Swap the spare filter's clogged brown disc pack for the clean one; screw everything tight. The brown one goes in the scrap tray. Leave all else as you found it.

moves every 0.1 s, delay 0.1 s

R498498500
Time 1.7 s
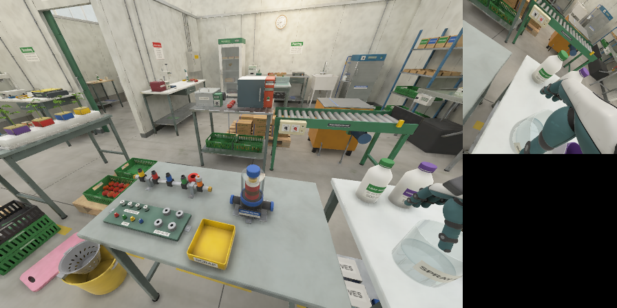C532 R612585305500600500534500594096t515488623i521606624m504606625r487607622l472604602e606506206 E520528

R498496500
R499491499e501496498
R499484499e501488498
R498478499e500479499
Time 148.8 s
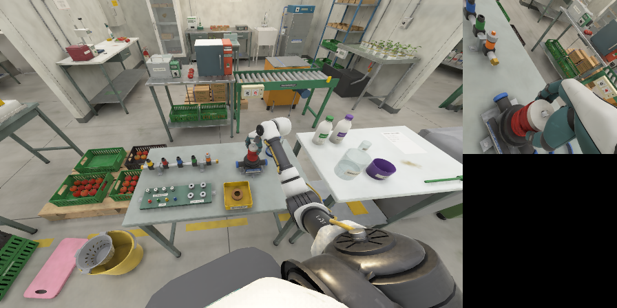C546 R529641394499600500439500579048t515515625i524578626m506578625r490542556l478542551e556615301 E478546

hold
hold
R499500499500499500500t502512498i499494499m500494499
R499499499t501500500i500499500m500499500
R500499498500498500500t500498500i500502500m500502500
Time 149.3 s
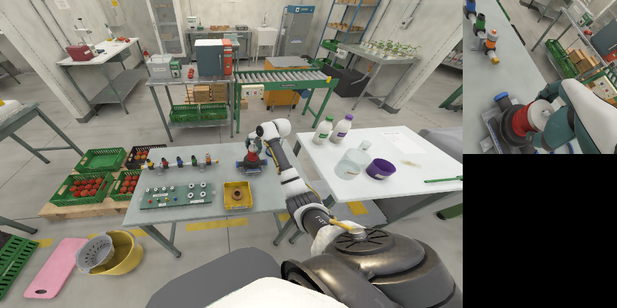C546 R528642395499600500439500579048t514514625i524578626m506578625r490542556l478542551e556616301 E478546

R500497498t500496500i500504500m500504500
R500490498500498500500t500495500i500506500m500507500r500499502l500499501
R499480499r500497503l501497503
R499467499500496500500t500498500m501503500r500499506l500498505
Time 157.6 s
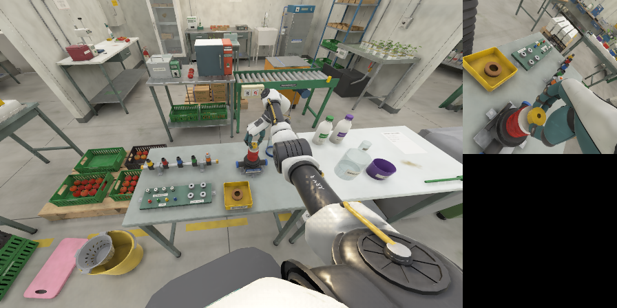C546 R529633394500600499405499469023t515527624i524566625m506566625r490543556l478542551e543583327 E478546

hold
Ri498489497
hold
R500499498501506499500
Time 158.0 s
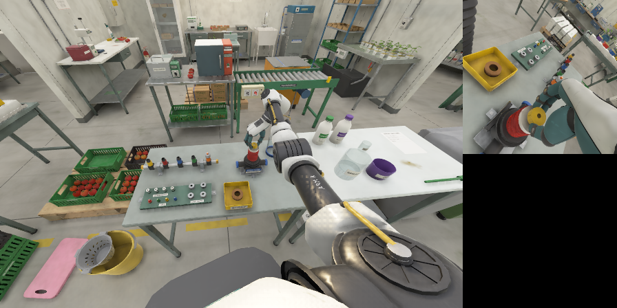C546 R529633394500600499405499469023t515527624i524566625m506566625r490543556l478542551e544583328 E478546

R500499498501516499500
R500499498500524500500
R500499498500527500500
R500499498500529500500
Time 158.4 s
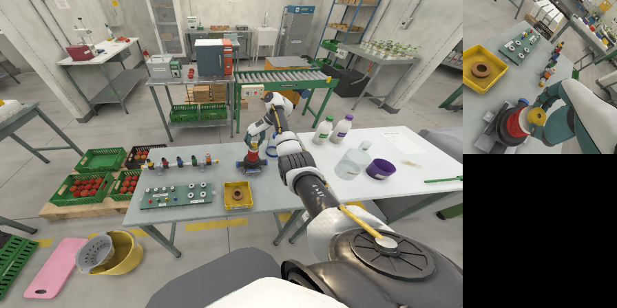C546 R529633394500600499400500492023t515528624i524566625m506566625r490543556l478542551e548592323 E478546

R500499498500538500500
R501499498500547500500
R501499497501553500500
R500499497501555500500
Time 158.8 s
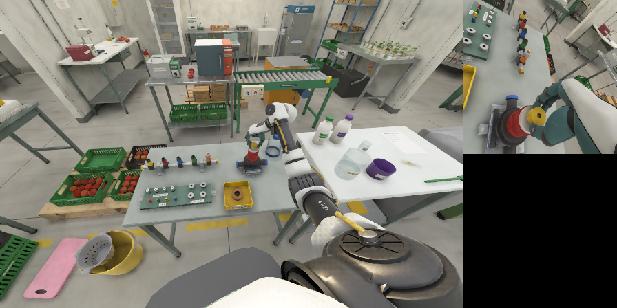C546 R529633394500600499411500546023t515528624i524566626m506566625r490543556l478542551e557605312 E478546

R500499497500557500500
R500499497500559500500
R500499497500558499500
R500499497500559499500
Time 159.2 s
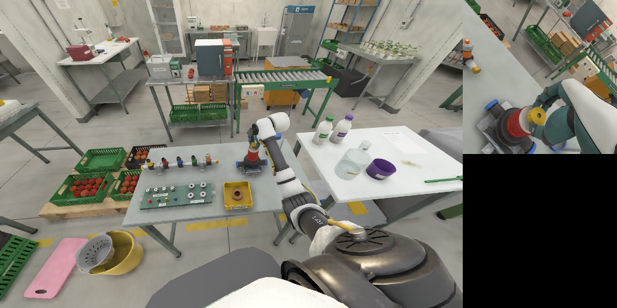C546 R529633394499600500471500596023t515528624i524567626m506567625r490543556l478542551e553617301 E478546

R500499497500559499500t501519494i498487496
R500499497500559499500
R500499497499559499500
R500499496499559499500
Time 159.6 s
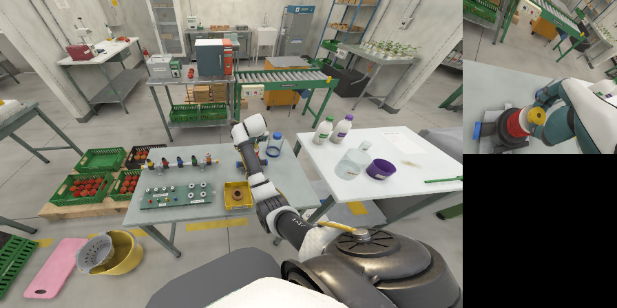C546 R529633394499600501550500586023t515528624i524567626m506567625r490543556l478542551e533619299 E478546

R500499496499559499500
R499499497499559499500
R499499497499554499500
R499499496499546500500
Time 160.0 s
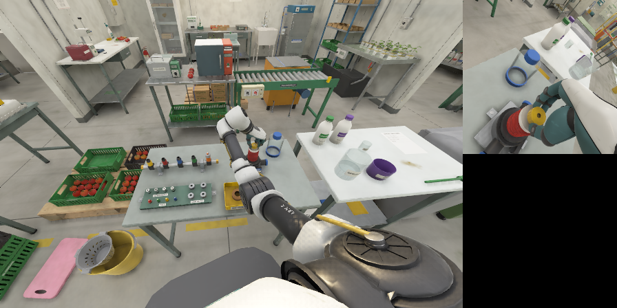C546 R529633394500600501597500523023t516528624i524566625m506566625r490543556l478542551e519607309 E478546

R499499496499540500500
R499499496499526500500
R499499496499512500500
hold
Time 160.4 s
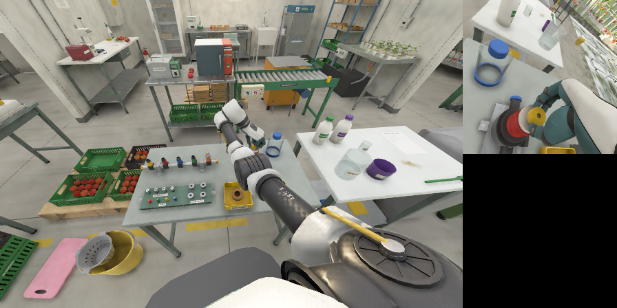C546 R529633394501600501597499477023t515527624i524566625m506566625r490543556l478542551e515591319 E478546

hold
R500498496499499501500t499516495i498490497m500493497
R501498497499497501500t500506499i499496499m500497499
R501498497499490500500t500499500i500501500m500501500
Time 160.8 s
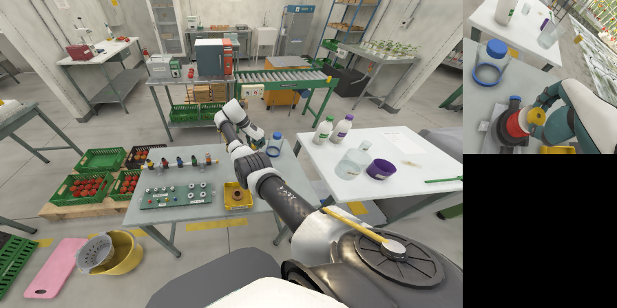C546 R529633394500600501597500476024t515527624i523566625m506566625r490543556l478542551e515590320 E478546

R500498497499481500500t500498500i500503500m500503500
R499498497500468500500t499496500i500505500m500506500
R500498498500457500500t499495500i500506500m500506501r500499502l500499501
R500499498500449500500i500504500r500498506l501498505
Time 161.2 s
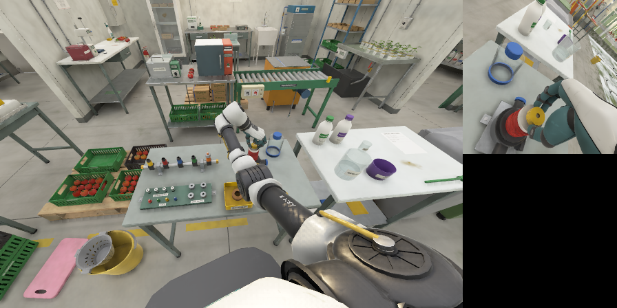C546 R529633394500600500600500509032t516523625i523570625m506570625r490543556l478542551e517599315 E478546

R500499499500445500500t500498500r500499504l500498504
R500499499500442500500r500499507l501498506
R500498499500440500500
R499497498500440500500r500499505l501499504
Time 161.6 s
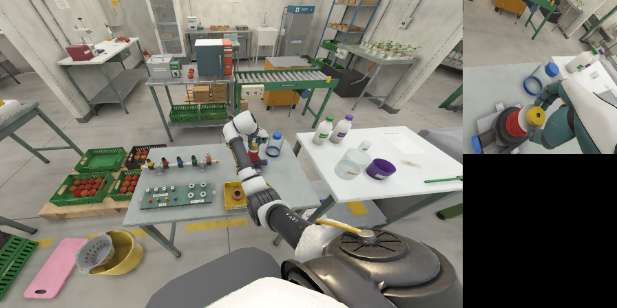C546 R529633394500600500564500577038t515520625i523573625m506573626r490541562l478539556e525615303 E478546

R499498498501441500500r500500502
R499498499501442501500r500500501
R499498499500442501500
R499498499499443501500
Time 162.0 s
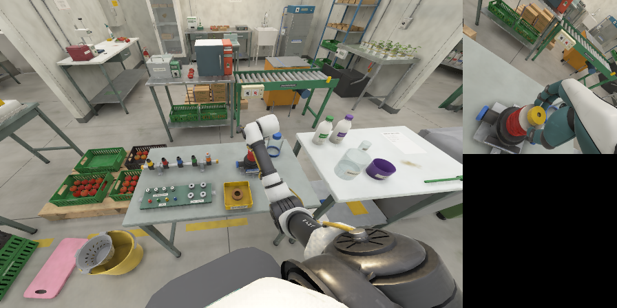C546 R529633394500600500487500599038t515520625i523573625m506573626r490541566l479539559e543619299 E478546

R499498499499442501500
R499497499500443501500
R499497499500444501500
R499497499499447501500
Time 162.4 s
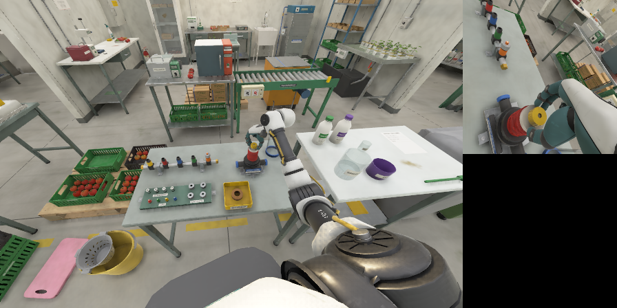C546 R528633394501600500419500559038t515520625i523573625m506573626r490541566l479539559e558611306 E478546

R500497499499452501500
R499497499500456501500
R499498498500466500500
R499497497500481500500
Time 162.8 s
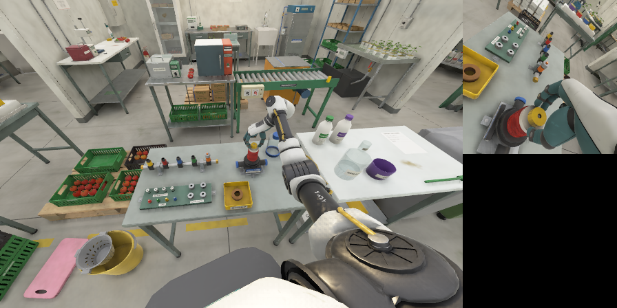C546 R529633394500600499400500497038t515520625i523573625m506573626r490541566l479539559e552597319 E478546

hold
hold
hold
hold
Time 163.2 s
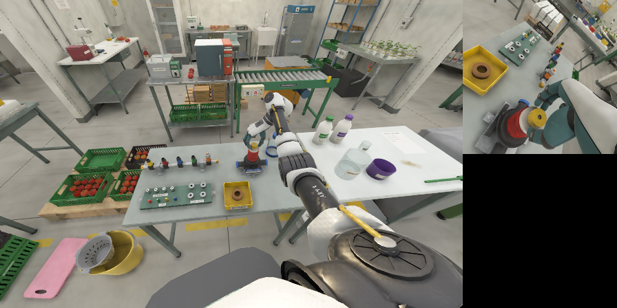C546 R529633394500600499401500487038t515520625i523573625m506573626r490541566l479539559e549592322 E478546

hold
R498498499
R498498500
hold
hold
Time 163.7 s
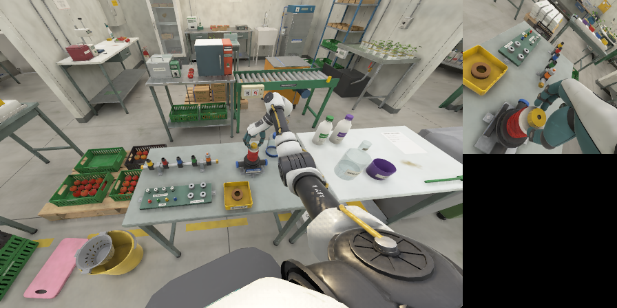C546 R528633394500600499401500487038t515520625i523573625m506573626r490541566l479539559e548592322 E478546

hold
R500498498500501500500t500506500i500495500m500494500
hold
R500498498501502500500i500495500m500494500
R499498498501502500500t499500500i500495500m500494500
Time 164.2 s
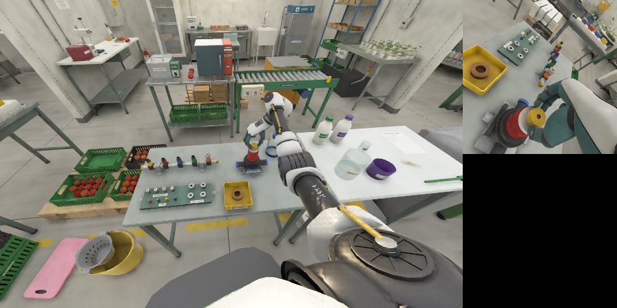C546 R529633394500600499401500488030t516524625i523570625m506569626r490541566l479539559e548592322 E478546

R499498498500502500500i500495500m500497500
R499498498500504500500i500495500m500499499
R500499498500511500500t501509498i500498499m500496498
R501499498500521500500t502520495i499494498m500491497r500500498l500501498
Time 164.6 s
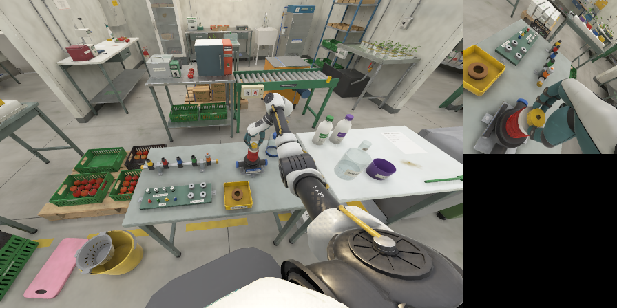C546 R528633394500600499400500492028t515523625i524565626m506566626r490541566l479539559e549594321 E478546

R501498498500535500500t503524493i499492497m500489496r500500497l501500497
R500498498500546500500t503524493i498490497m500487495l501500497
R499498498500552500500t502521494m500488495r500500497l501501497
R499498498500555500500t503523492i498489496m499486494r500500497l501501497
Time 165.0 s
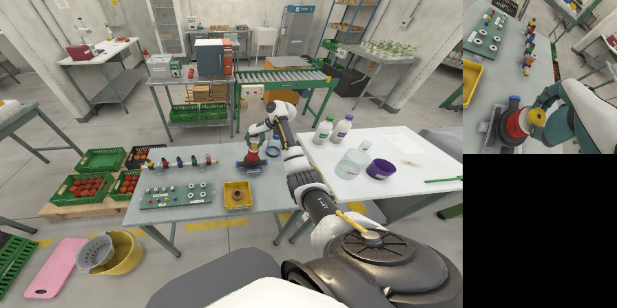C546 R529633394500600499407500536024t515527624i524565625m506566626r490540563l479539557e557605312 E478546

R499498498500556499500t503527491i498487496m499484494
R499498498500558499500m499484493r500500497l500500498
R499498498500559499500l500500498
R499498498500559499500r500501497
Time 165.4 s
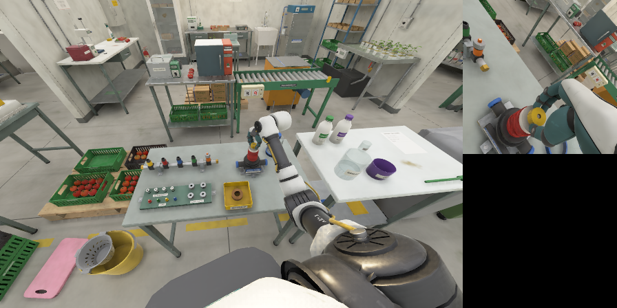C546 R528633394499600499459500591024t515527624i523565625m506566626r490540560l479540554e553616301 E478546

R499498498500559499500l500501499
R499499498500559499500
R499499498499559499500r499501499l500501499
R499498498499559499500
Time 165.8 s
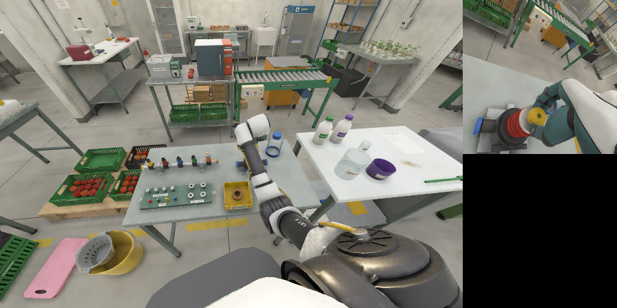C546 R529633394498600501539500592023t515527624i523566625m505566626r490541557l479541552e533619300 E478546

R499498498499560499500
R499498498499559499500r500501499l500501499
R499498498499553499500
R499498498500546499500
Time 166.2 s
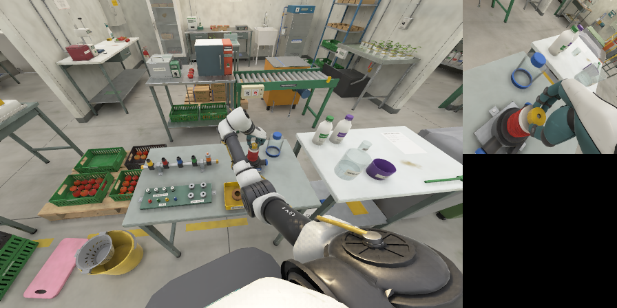C546 R529633394499600501594500533023t515527624i523565625m505566625r490542557l478541551e520607309 E478546

R499498498500540500500
R499498497500528500500
R499498497500513500500
hold
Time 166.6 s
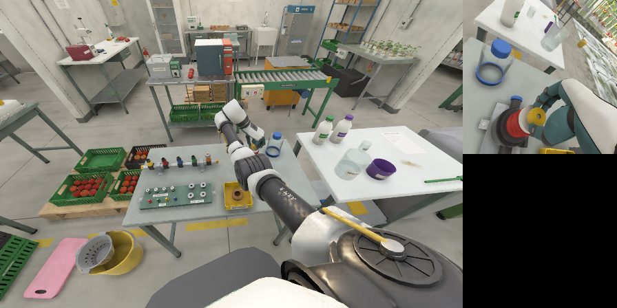C546 R529633394500600500598500478023t515527624i523565625m505566625r490543556l478542550e515590320 E478546

hold
R499498498500499500500t502518494i499491497m500490496
R499498498500496500500t500504499i500498499m500498499
R499498497500489500500t500498500i500502500m500501500
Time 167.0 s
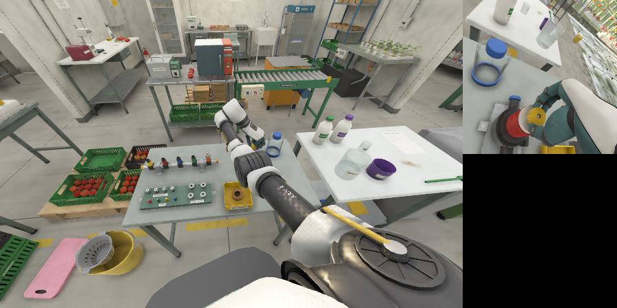C546 R529633394501600500597500475024t515527624i524566625m506566625r490543556l478542550e515589320 E478546

R499498498500481500500t500497500i500504500m500503500
R500498498500469500500t499494500i499506500m500506500r500500501l500500501
R500498499500458501500i500506500m500507500r500500503l500498503
R500499498500451500500t499497500i500503500m501504500r500499503l501497504
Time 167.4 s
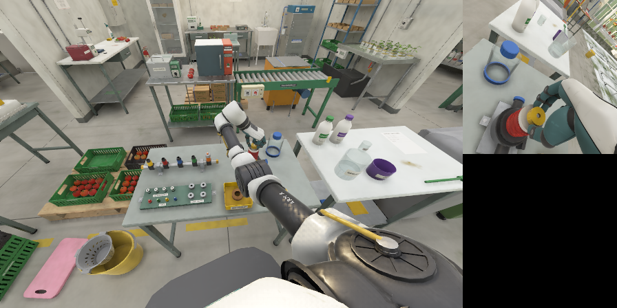C546 R529633394500600500600500501031t516523624i524570625m506569626r490543556l478542551e517598315 E478546

R500498499501446500500r500498507l500499504
R500499498501442500500r500499504l500499503
R500498499500441500500r500500504l500500502
R500498499500441500500r500500502l501500502
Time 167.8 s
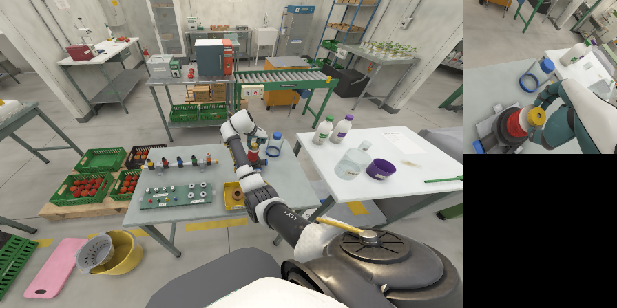C546 R529633394499600500573500568038t515520624i524573625m506573626r490541562l478540555e525614303 E478546

R499497499501441500500t500501500r500500502
R499498499501440500500r500500502l500500502
R499498499500441500500r500500502l500500502
R499498499499443501500r500499501
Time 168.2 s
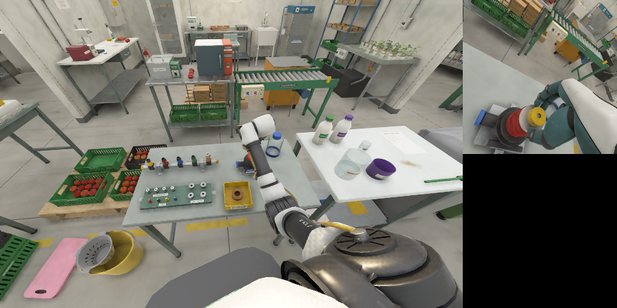C546 R529633394500600500498500600038t515521624i524573625m507573626r490541565l479540557e543619299 E478546

R499498498499443501500
R500497498500443501500
R500497499500444501500
R500497500499446501500
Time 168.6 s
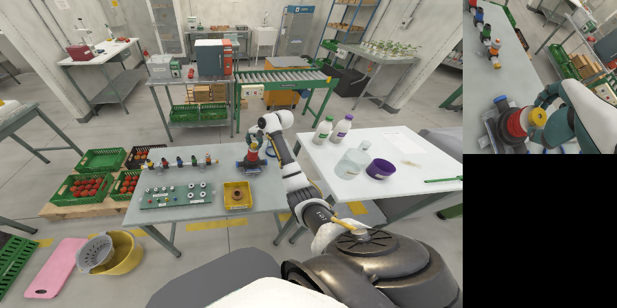C546 R528633394501600500427501568037t515521624i524573625m507573626r490540566l478540559e557612305 E478546

R499497500499452501500
R499497499500457501500
R499497498500464501500
R499497497500480500500
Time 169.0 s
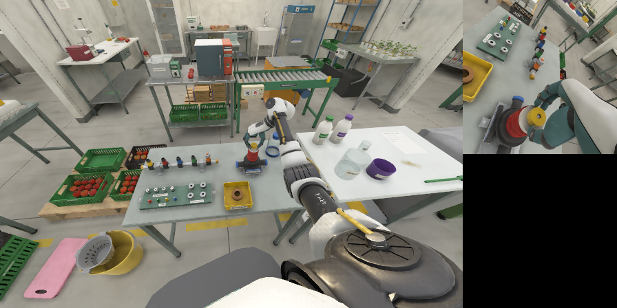C546 R529633394500600500400500505037t515521624i524573625m507573626r490540566l478540559e552598318 E478546

hold
hold
R500498498500500500500
hold
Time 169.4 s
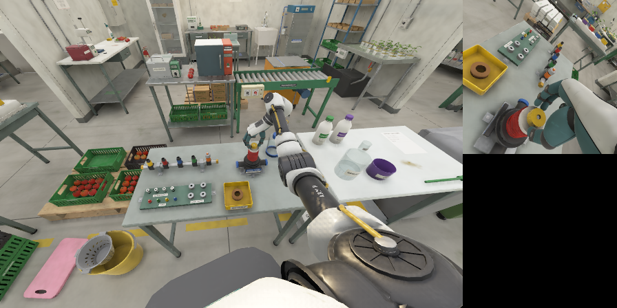C546 R529633394500600499401500488037t515521624i524573625m507573626r490540566l478540559e549592322 E478546

hold
Rt500503500i500497500m500496500
R500498498500502500500t500505500i500495500m500494500
Rm500494500
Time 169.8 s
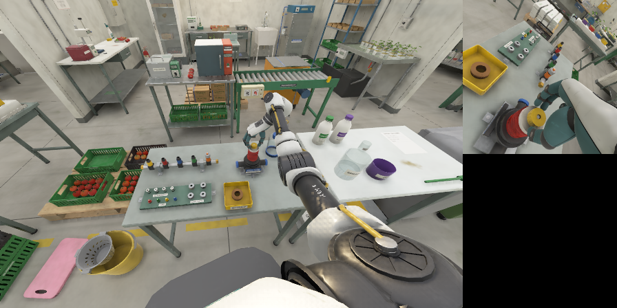C546 R528633394500600499401500487036t515521624i524573625m507573626r490540566l478540559e548592322 E478546

R500498498500502500500t500504500i500495500m500494500
R499498498501502500500t500499500i500495500m500494500
R499498498501504500500i500495500m500499499
R500498498500511499500i500495500
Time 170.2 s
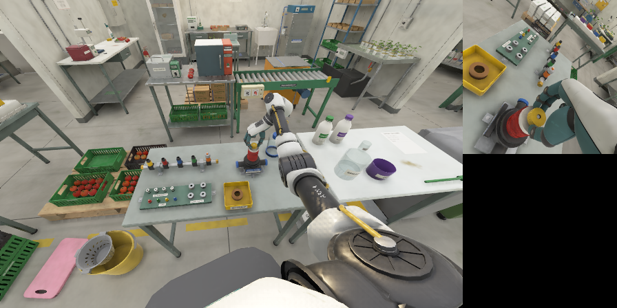C546 R528633394499600499400499490027t515524625i524567625m507567626r490540566l478540559e549593322 E478546

R500498498500521499500t501512498i499497499m499494498r500500499
R501498498500535500500t502520495i499493497m499489496r500500497l501500498
R500499498500546500500t503526492i498489496m499486495
R500499498500553500500t502521494i498490497m500488496r500500497l501500497
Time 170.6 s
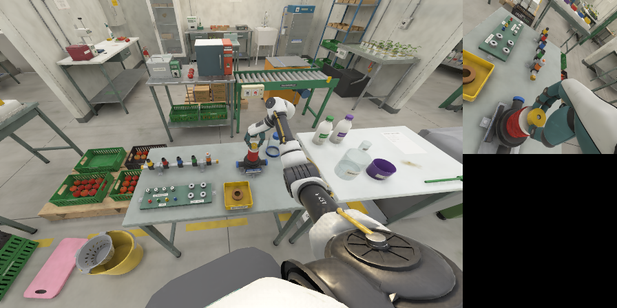C546 R529633394500600499402500518024t515526624i524565625m506565625r490540565l479540559e555601315 E478546

R499498498500555500500t502522493i498488496m500486495r500500497
R499498498501557500500t502525491i498486495m500484493l500500498
R499499499500558500500t503526491r500500497l500500498
R499499498500558500500l500500498
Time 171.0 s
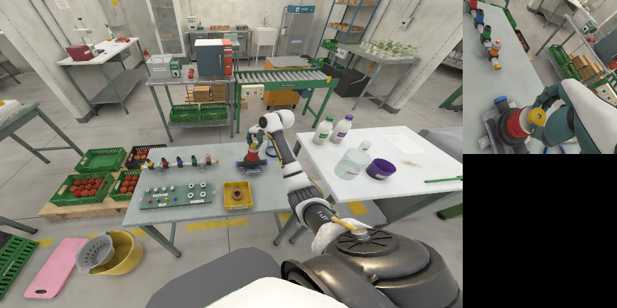C546 R528633394499600500442500581023t515527624i524565625m506566626r490540561l479540555e556614303 E478546

R499498498500559499500r500501497l500501498
R500498498500560499500l500501498
R499499498499559499500
R499498498499559499500r500501498l500501498
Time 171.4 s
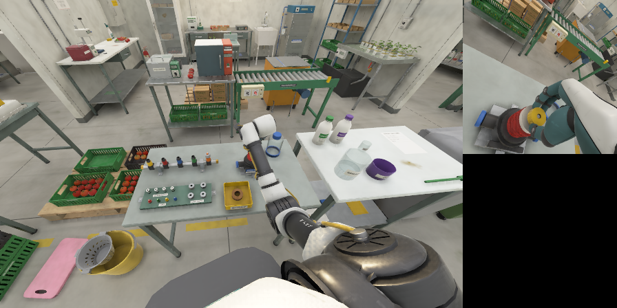C546 R529633394498600500520500598023t515527624i525565625m506565625r490541558l479541553e538619299 E478546

R499498498499559499500
R499498498499560499500
R499498498499559499500t502525491i497487496m499485494r499502499
R499498498500553499500i497488496
